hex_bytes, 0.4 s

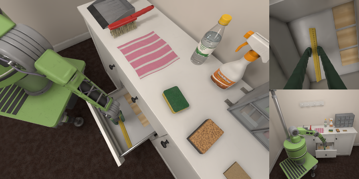R -128 909 176, 0 100 0, 91 0 41, 28. Camera 1271, -1 90 43, 100 1 0

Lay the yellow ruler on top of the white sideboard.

7FA80F807800800800CBC
